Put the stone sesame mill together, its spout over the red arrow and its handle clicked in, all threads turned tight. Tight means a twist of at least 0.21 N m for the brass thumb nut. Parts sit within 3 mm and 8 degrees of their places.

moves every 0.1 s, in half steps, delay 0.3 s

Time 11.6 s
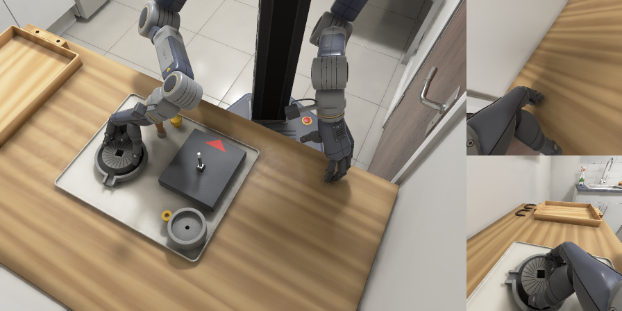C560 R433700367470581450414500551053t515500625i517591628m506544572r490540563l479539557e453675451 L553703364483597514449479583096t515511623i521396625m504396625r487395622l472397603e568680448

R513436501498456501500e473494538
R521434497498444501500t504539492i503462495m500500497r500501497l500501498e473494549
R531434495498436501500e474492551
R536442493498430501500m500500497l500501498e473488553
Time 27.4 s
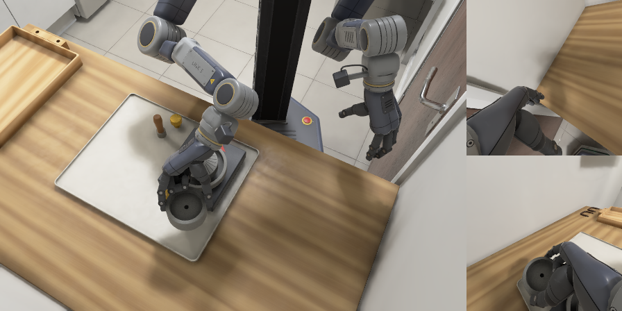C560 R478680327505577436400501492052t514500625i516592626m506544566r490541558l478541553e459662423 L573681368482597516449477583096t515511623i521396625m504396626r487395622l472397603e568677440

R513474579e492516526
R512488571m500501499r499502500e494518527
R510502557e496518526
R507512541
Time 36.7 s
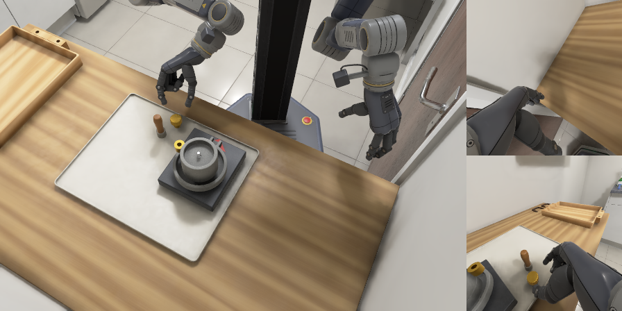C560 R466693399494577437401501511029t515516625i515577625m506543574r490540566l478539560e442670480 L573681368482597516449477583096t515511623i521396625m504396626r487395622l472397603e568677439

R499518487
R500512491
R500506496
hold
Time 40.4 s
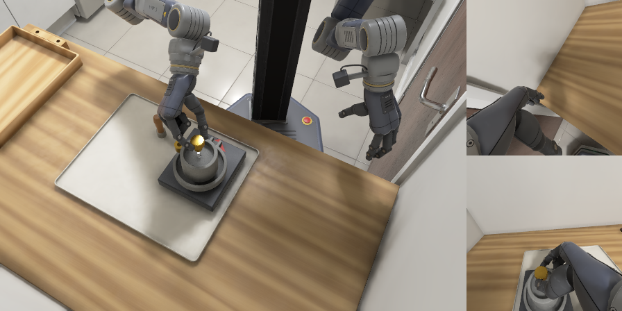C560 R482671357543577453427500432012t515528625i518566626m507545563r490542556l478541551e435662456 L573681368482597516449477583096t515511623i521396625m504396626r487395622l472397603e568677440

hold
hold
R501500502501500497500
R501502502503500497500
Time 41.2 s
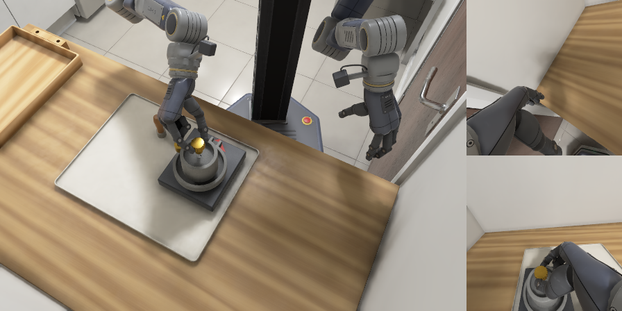C560 R482673357545577455427502431012t516528624i518566626m507545563r490543556l478542551e435662458 L573681368482597516449477583096t515511623i521396625m504396626r487395622l472397603e568677440

R499504503504500498500
R501502502504500498500
R501500502
hold
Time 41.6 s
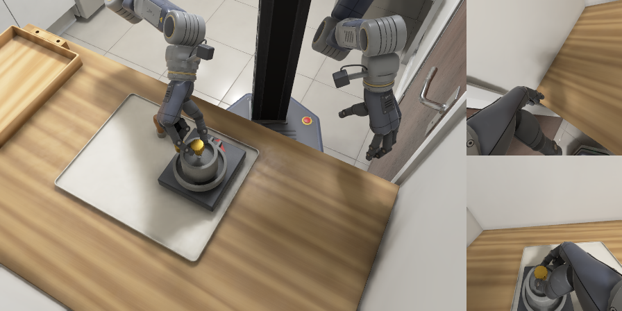C560 R482675357546578457427505432012t517528625i518566626m507545563r490543556l478542551e435662457 L573681368482597516449477583096t515511623i521396625m504396626r487395622l472397603e568677440

hold
R503498503
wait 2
R502498505
hold
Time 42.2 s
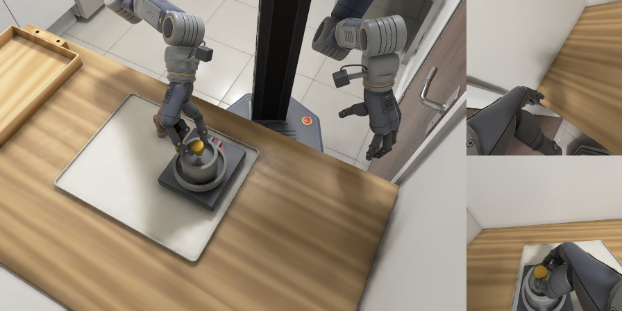C560 R482675357547578458427507432012t518528625i518566626m507545563r490543556l478542551e435661457 L573681368482597516449477583096t515511623i521396625m504396626r487395622l472397603e568677440

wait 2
R501498502
R499502503
R499506503
R501508502
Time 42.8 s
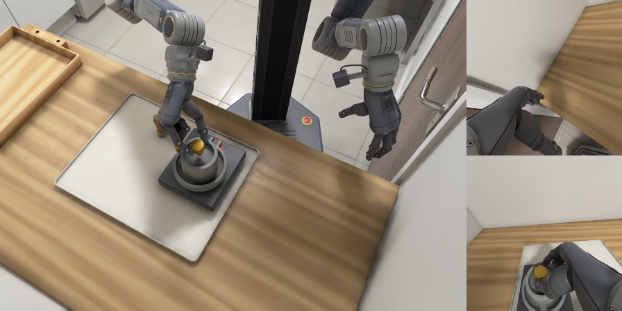C560 R482675357547578458427507432012t518528625i518566626m507545563r490543556l478542551e435662457 L573681368482597516449477583096t515511623i521396625m504396626r487395622l472397603e568677440

R503510501e497500499
R503514501
R503514503
hold
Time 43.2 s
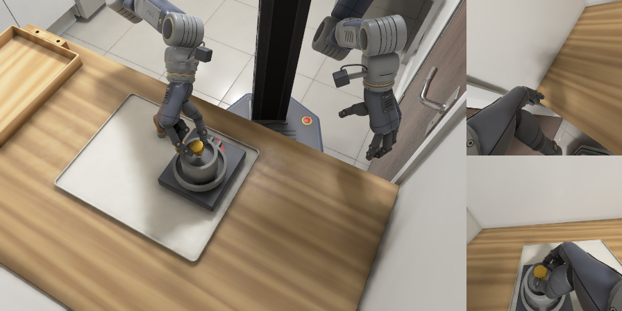C560 R481676357547578458427506432012t520528624i518566626m507545563r490543556l478542551e435662458 L573681368482597516449477583096t515511623i521396625m504396626r487395622l472397603e568677440

hold
hold
R504500505500510500500
R506502504500522500500
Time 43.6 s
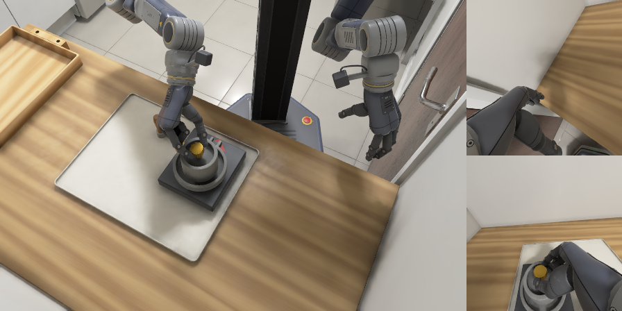C560 R481678357547578458427507432012t519528624i518566626m507545563r490543556l478542551e435663459 L572681367482597516449477583096t515511623i521396625m504396626r487395622l472397603e568677439

R507502506502530499500
R507502506502536499500e527514462
R509502505500538500500e529512457
R509502505500540500500t502526491i502472489e532512453
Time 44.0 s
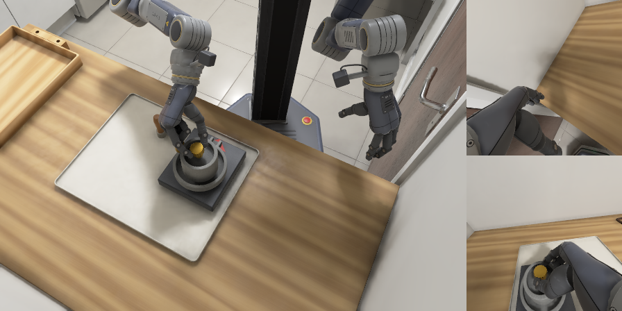C560 R481678357542578453420506440012t519528624i518566626m507545563r490543556l478542551e437664457 L573681368482597516449477583096t515511623i521396625m504396626r487395622l472397603e568677440

R509502505502540499500
R505498502500538500500i497472488
R504498500501534502500t505527490i488472486
R503500503501528502500
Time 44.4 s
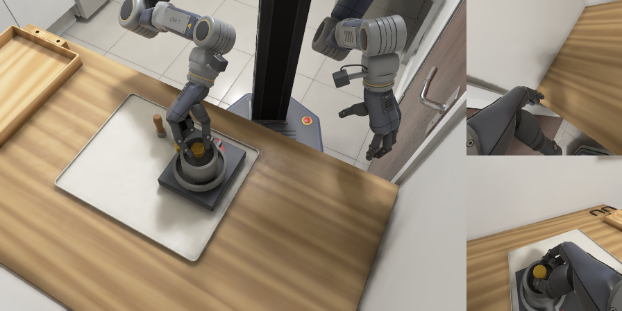C560 R482679358527578444407507465011t519528625i529564626m507545563r490543556l478542551e443667449 L573681368482597516449477583096t515511623i521396625m504396626r487395622l472397603e568677440

Rt508527490i498474489
R505504511502504499500t508528490i501477491
hold
Ri502479492
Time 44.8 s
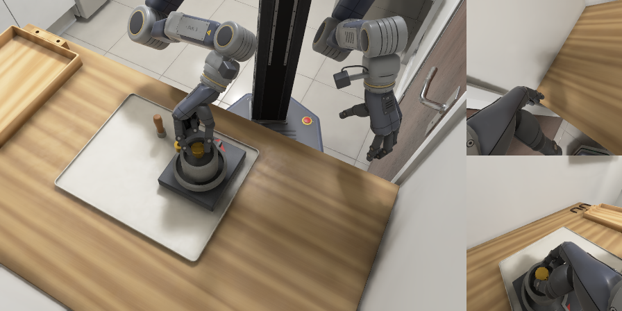C560 R482678356513578439401506487013t517526625i517562625m507545563r490543556l478542551e450668440 L573681367482597516449477583096t515511623i521396625m504396626r487395622l472397603e568677440

Rt502523493i502484495
R506504508t500508499i500495499
Rt499499500i500501500
Rt499498500i500501500
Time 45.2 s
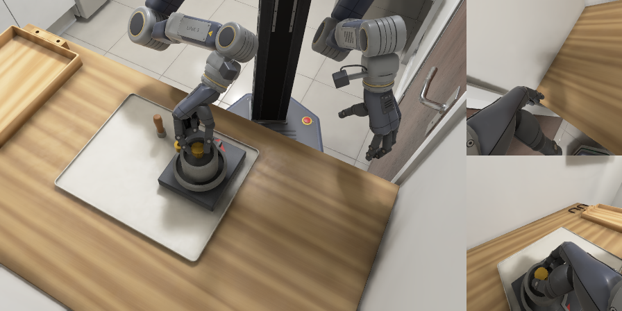C560 R482678357512578438401505488013t521526625i515562625m507545563r490543556l478542551e450669439 L573681367482597516449477583096t515511623i521396625m504396626r487395622l472397603e568677440

Rt498496499i500502499
Rt499495499i500502499
Rt497497500i500504500m500499505r500498503l501498503
Rt496500500i500504501m500498507r500497504l501497504
Rt496502500m500499509r500498506l500499503
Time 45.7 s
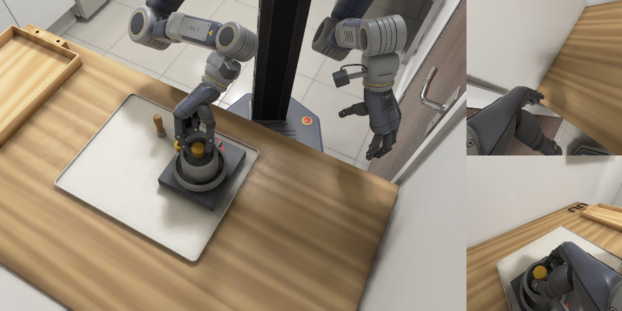C560 R482679358513578439401506487018t520523625i515567625m507545563r490543556l478542551e450669439 L573681368482597516449477583096t515511623i521396625m504396626r487395622l472397603e568677440

Ri500500501r500499503l501498503
Ri500499500r500500502l501498503
Rt499501500m500500502r500500502l501499503e517516508
Rr500500502e538536518
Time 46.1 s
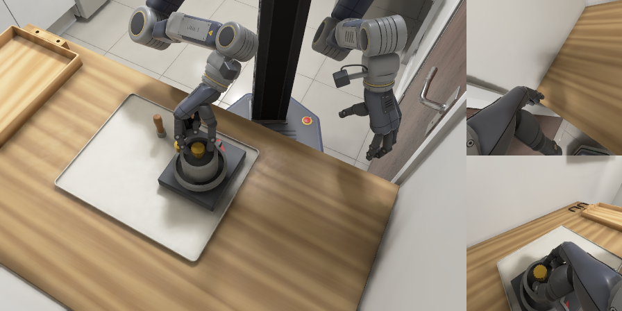C560 R482679358513578439401507487020t516522625i515571626m507543571r490540561l478540555e450669439 L573681368482597516449477583096t515511623i521396625m504396626r487395622l472397603e568677440

Rr500500502e551542521
Rr500500502l500500501e553538521
Rr500500502l500500501e552534519
Rl500500501e552530519
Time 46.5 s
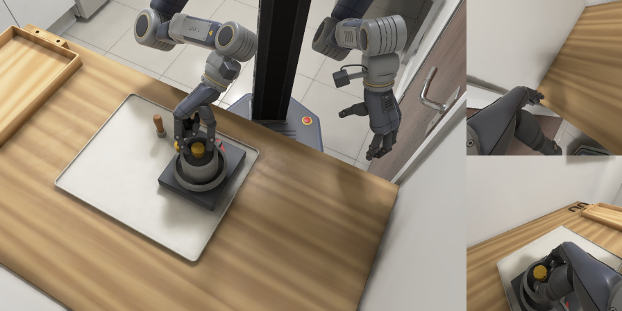C560 R482679358513578439401507487019t515523625i515570626m507543573r490540563l479538558e454673441 L573681368482597516449477583096t515511623i521396625m504396626r487395622l472397603e568677440

Re551526517
Re548520514
Re545518513
Re542514512
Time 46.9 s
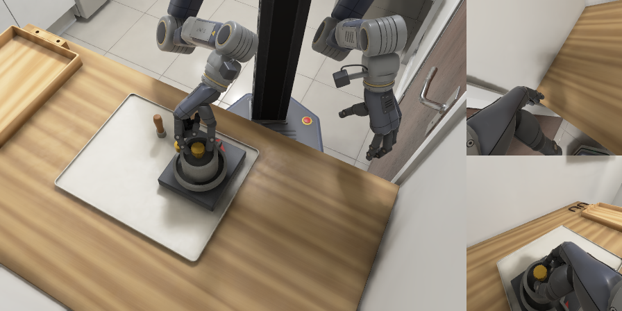C560 R482679358513578439401507487019t515523625i515570626m507543574r490540565l478539559e466680446 L573681368482597516449477583096t515511623i521396625m504396626r487395622l472397603e568677440

Re540512511
Re536510508
R492496486498500505500
R478494459499500512500e502492475
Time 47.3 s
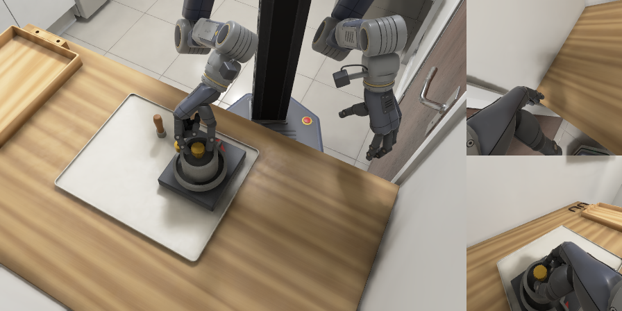C560 R482679357513578439401507487019t515523625i515570626m507543574r490540566l478539559e476684449 L573681368482597516449477583096t515511623i521396625m504396626r487395622l472397603e568677440

R499492463496496511500e501492478
R547496493491490504500t500504499e509502500
R552500539489486500500
R516500581490484498500t500501500
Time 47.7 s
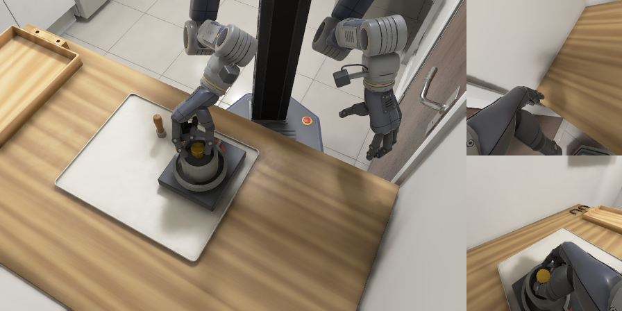C560 R480678353510579439401503487022t515520625i515570626m507543574r490540566l478539559e480685447 L573681368482597516449477583096t515511623i521396625m504396626r487395622l472397603e568677440

R468500571492484497500
R436498528492484497500i499487498
R445498469490484498500i500494499
R491502423490484498500i500499500
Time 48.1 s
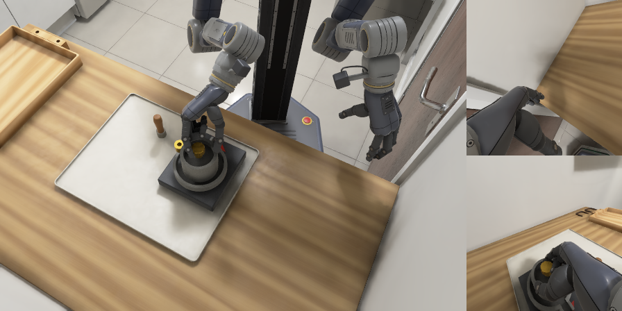C560 R486678358515575435403500478023t515524624i516581627m507543574r490540566l478539559e483688457 L573681367482597516449477583096t515511623i521396625m504396626r487395622l472397603e568677440

R537502436493484499500
R567510477496486500500t508510500
R547506534497486499500t504507499
R496498580499486498500t501502500
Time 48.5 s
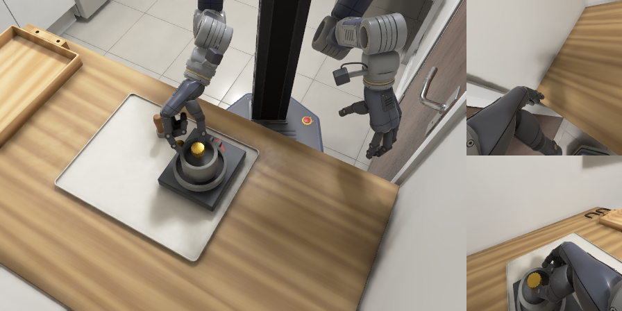C560 R478677356525570433406500465027t508514624i515569625m507543574r490540566l478539559e484688463 L573681369482597515449478583096t515511623i521396625m504396626r487395622l472397603e568677440

R452498565500484500500t500499500m500501501
R430496515500484500500t499499500i499489499
R457496457500484500500i500494499
R511500421500484500500i500499500
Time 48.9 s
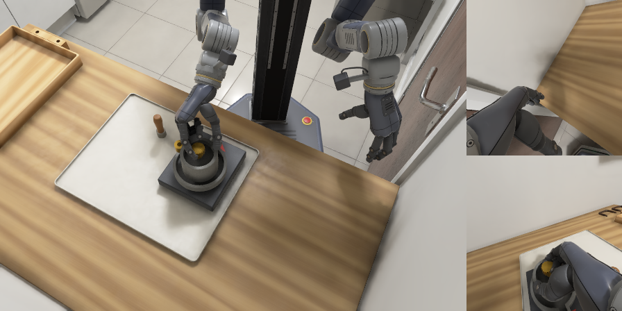C560 R486678359533568435411500455023t516524624i516580627m507543574r490540566l478539559e488689470 L573682367482597516449477583096t515511623i521396625m504396626r487395622l472397603e568677439

R553502446500484500500
R569508498500486500500t507511500
R537502549500486500500t503507500
R480498579500486500500t501502500
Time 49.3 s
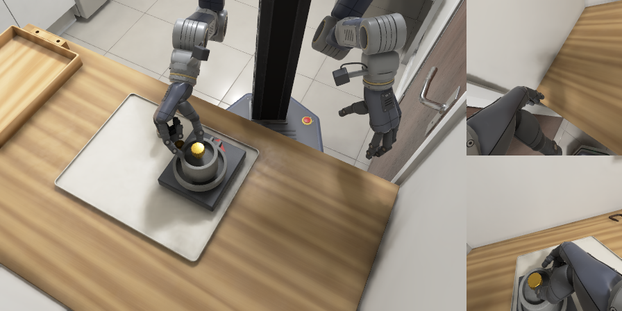C560 R481677353543568441419500442028t511514625i515570625m507544575r490540566l478539559e484688463 L572681368482597516449477583096t515511623i521396625m504396626r487395622l472397603e568677440

R438498549500484500500
R430498494500484500500t499499500i499488498
R468498446499484498500
R528500429500484500500i500499500e452490445
